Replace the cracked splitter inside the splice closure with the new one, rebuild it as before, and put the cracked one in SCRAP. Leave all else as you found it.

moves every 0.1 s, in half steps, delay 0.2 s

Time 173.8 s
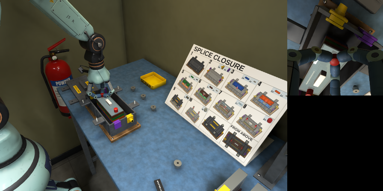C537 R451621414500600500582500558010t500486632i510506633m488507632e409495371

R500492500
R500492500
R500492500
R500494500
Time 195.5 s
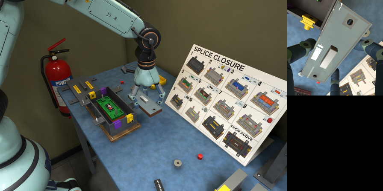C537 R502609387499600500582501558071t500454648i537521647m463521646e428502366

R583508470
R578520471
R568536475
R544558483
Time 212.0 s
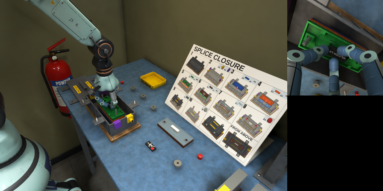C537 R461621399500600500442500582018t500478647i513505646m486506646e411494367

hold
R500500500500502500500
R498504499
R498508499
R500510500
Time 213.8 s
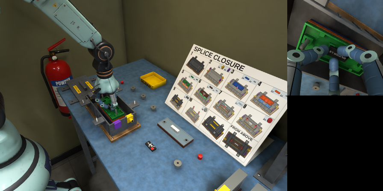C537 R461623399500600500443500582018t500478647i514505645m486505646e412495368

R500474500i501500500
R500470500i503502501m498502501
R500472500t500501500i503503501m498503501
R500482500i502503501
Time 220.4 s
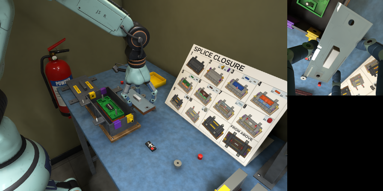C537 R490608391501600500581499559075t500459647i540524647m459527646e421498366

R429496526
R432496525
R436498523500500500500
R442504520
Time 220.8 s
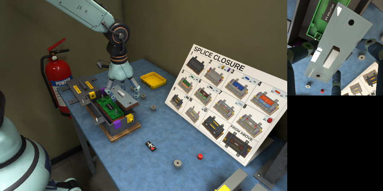C537 R474607397500600500582500558075t500459647i540524647m459527646e411494365

R461518513
R480528509
R493530503
R497524501
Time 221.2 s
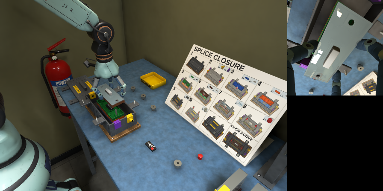C537 R463608401501600500582499558075t500459647i540524647m459527646e405492364

R498512499
hold
hold
R502500501500502500500
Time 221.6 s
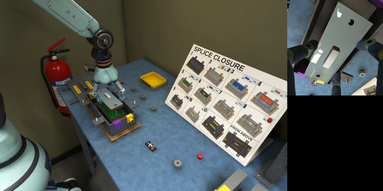C537 R461614402500600500582500558075t500459647i540524647m459527646e407493366

R501502498500506500500
R501504498
R500508500500502500500
R500510500
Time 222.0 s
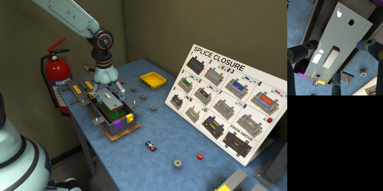C537 R461614402500600500583500556075t500459647i540524647m459527646e408493366

R500510500
R500510500
R500510500
R500510500
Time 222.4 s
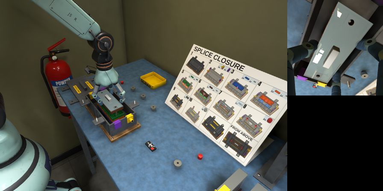C537 R461616402500600500583500555075t500459647i540524647m459527646e409494367

R500512500
R500512500
R500510500
R500510500
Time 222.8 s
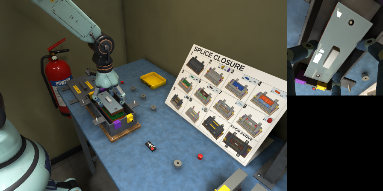C537 R461619402500600500583500555075t500459647i540524647m459527646e410494368

R500512500
R500512500
R500510500
hold
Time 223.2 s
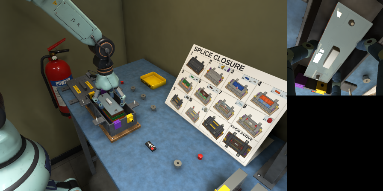C537 R461622402500600500583500555075t500459647i540524647m459527646e412495369

hold
Rt500511498i494493499m503495500
Rt500503500i499497500m501499500
R500500500t500499500i501500500m499501500
R500498500t500497500i503501500m497501500
R500480500t500494500i505502500m495502500
R500460500t500490499i506502500m493501500
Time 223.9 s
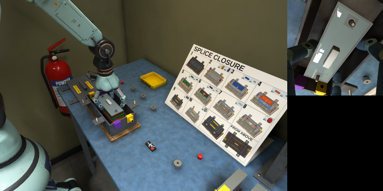C537 R461622402500600500583500555077t500458648i541525647m459528646e412495369

R498450499t500493499i503501500m496499500
R500452500t500497499i500499500m500497500
R502472501m503497500
R500492500t500501500
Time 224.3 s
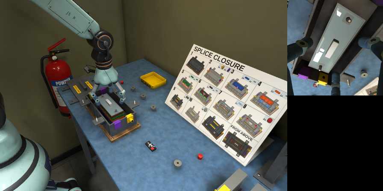C537 R461614402501600500583499555090t500448647i546527647m453529646e408493366

Ri499499500
R500500500
Rm500499500
Rt500495501i503502501m496501501
Rt500485502i512507502m487507502
Rt500478501i521512501m479512501
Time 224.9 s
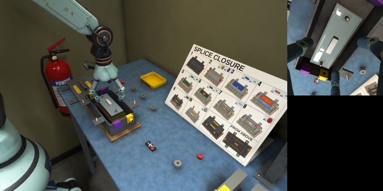C537 R461611402500600500583500555087t500449647i545526647m456526646e406492365

Rt500476499i522513499m479512499
Rm486508498
Rt500491498
Rt500497499
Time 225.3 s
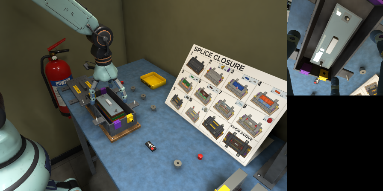C537 R461611402500600500583500555139t500423648i567539648m433538648e406492365

Rt500499500
R504500498t500506501i495497500m505497500
R517496487t500513500i490494500m510494500
R536494478m510494500
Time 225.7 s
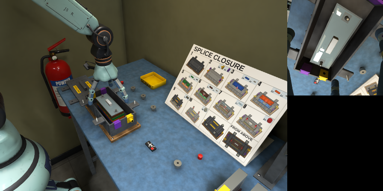C537 R461611402500600500583500555142t500418647i571541647m430540647e406492365

R556496464t500509499i492495499m509495499
R571500452t500506499i491495499m509495499
R577500450t500505500i491495500m510495500
R578500448t500506500i490494500m511494500
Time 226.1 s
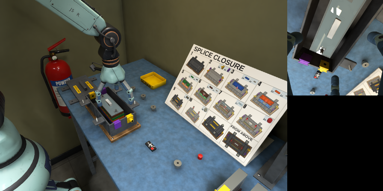C537 R470610395500600500583500555118t500432647i559534647m443533647e409493364

R577500450500498500500t500507500i490494500m511494500
R576500451t500508500i490494500m510494500
R577502450t500508500i490494499m510494496
R575502448t500508500i490494495m510494492
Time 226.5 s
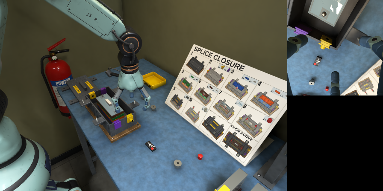C537 R488610384499600501583500556093t500441646i546527647m456526646e418497364

R574500450t500508500i490494491m511493487
R576500451t500509500i488493488m511494490
R577500450498498499500t500512494i490494491m510494494
R577502450t500512491i490495495m510494498
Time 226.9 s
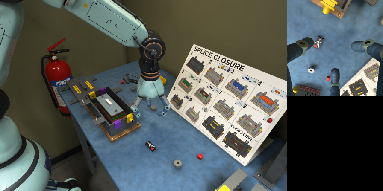C537 R504610372499600501583500556065t500451646i533519640m470517636e429502362

R577504450t500512488i492495498m505497499
R573508452t500511491i495497499m504498500
R571522452t500509495i497498500
R568540456t500507499i498499500
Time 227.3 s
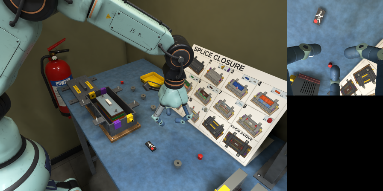C537 R521611361499600500582501557038t500467635i521512633m480512632e441510358

R562554459t500505500
R556562464t500505500
R549560467499498497500
R544556471
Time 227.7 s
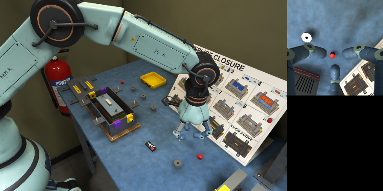C537 R535620351499600500582501557029t500476633i519511633m481511633e454523354

R534542477
R524530485
R512514493
hold
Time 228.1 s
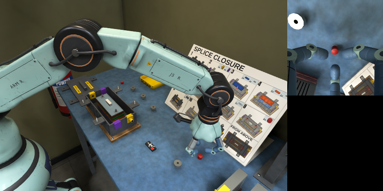C537 R544630345499600500582501558027t500479633i519511633m481511633e463536350

hold
hold
hold
R500518500
R500534500
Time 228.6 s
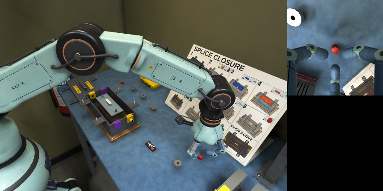C537 R545632344500600500582500557027t500479633i519511633m481511633e464538349

R500536500
R500530500
R499518502
hold
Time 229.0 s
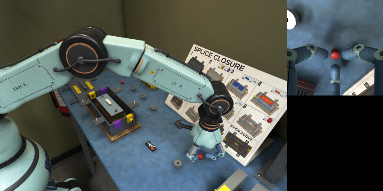C537 R545638344500600500582500557027t500479633i519511633m481511633e465541349

hold
hold
Rt500504500i496498500m504497500
hold
Rt500504500i496498500m504497500
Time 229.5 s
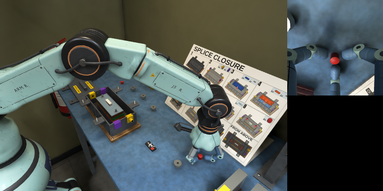C537 R545640345500600500582500558027t500479633i519511633m481511633e466542350

Rt500504500i496497500m505498500
Rt500504500i496497500m505498500
Rt500504500i496497500m505497500
Rt500501499i497499498m503498498
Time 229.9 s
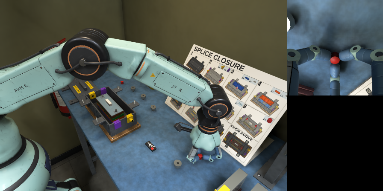C537 R545640345500600500582500558015t500484633i514508633m487508633e466542350

Rt500505496i491496493m508495493
Rt500509492i486493488m514492488
Rt500511492i485492488m515492487
Rm514492489
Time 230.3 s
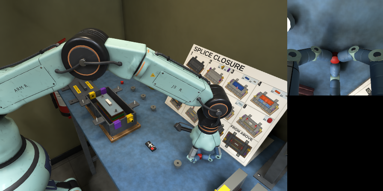C537 R545640345500600500582500557011t500486632i512507632m489506632e466542350

hold
Rt500509494
hold
hold
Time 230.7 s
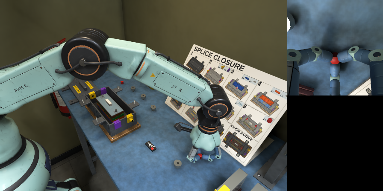C537 R545640345500600500582500557010t500486631i511507631m489506632e466542350

R500492500
R500480500
R490456505
R474434514
R452422527
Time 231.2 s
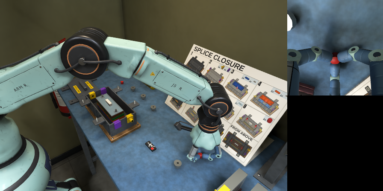C537 R545639345500600500582500558010t500486631i511507631m489506632e465541350

R434418536i487491490m515493489
R421420542
R416432546
R407458552
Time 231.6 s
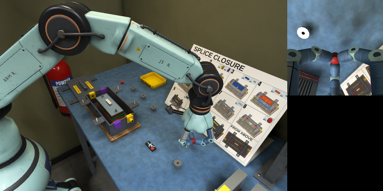C537 R535622350501600500582500557010t500486631i512507631m489506632e455525353

R398482556
R395494557
R394496558
R395496557
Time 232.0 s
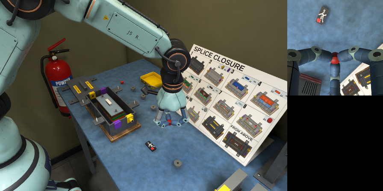C537 R516612361501600500582500558010t500486631i512506632m489506632e439508358

R395496557
R398496556
R398498556
R407500552
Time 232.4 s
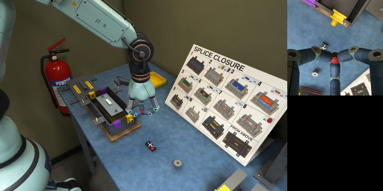C537 R492611374501600500582499557010t500486631i512506632m489506632e422498362

R420506544
R446518529
R470528517
R488524507
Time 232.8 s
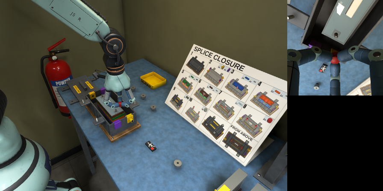C537 R474611385501600500582500558010t500486631i512506632m489506632e410493362

R499514502
hold
hold
hold
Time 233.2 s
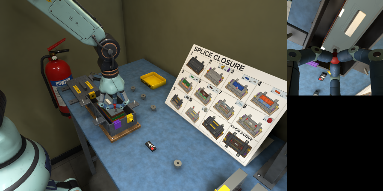C537 R468616388500600500582500558010t500486631i512506632m489506632e410493363

R500502500i485492489m514492489
R500506500
R501508498
R501510498
R500512500
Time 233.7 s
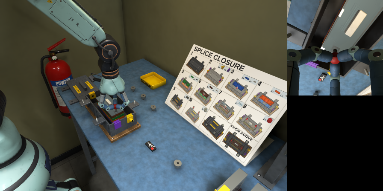C537 R468617388500600500582500558010t500486631i512506632m489506632e411494364

R500512500
R500512500
R500510500
R500508500
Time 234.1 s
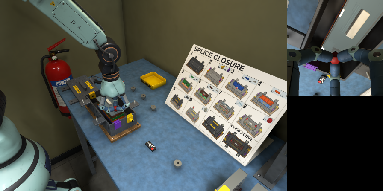C537 R468620388500600500582500558010t500486631i512506632m489506632e413494364

hold
hold
Rt500516488i478488480m521488480
Rt500521482i473485470m527485470
R500504500i472484470m527484469
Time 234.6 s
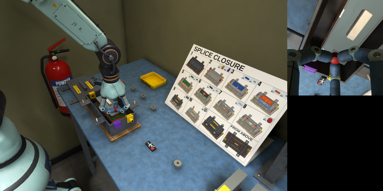C537 R469621388500600500582500558010t500486631i512506631m489506632e414495365

R500510500t500521482i472484469
R500514500m528484469
R500518500
R500522500
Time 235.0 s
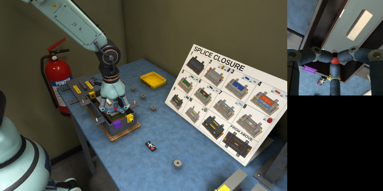C537 R468621388500600500582500558010t500487631i512507631m489506631e414495365

R500526500
R500530500
R500534500
R502500501i472484472m528484471
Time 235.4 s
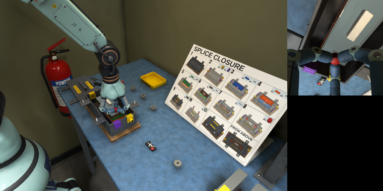C537 R468621388501600500582499558011t500487630i512507631m489506631e414495365

hold
Ri472484470m528484469
hold
hold
